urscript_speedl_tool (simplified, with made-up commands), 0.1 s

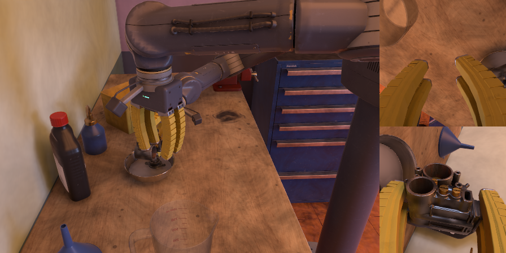R -125 482 751, -44 31 -84, -12 -95 -29, 87. L -66 371 552, 0 100 0, -82 0 57, 35. Camera 1495, -1 50 87, 100 1 0

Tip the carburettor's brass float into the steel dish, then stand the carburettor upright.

right: speedl(in_tool([-0.032, -0.023, 0.013, -0.02, -0.02, -0.73]), a=5)
right: rq_move(76)
left: speedl(in_tool([0.000, 0.000, 0.000, 0.00, 0.00, 0.00]), a=5)
left: rq_move(177)
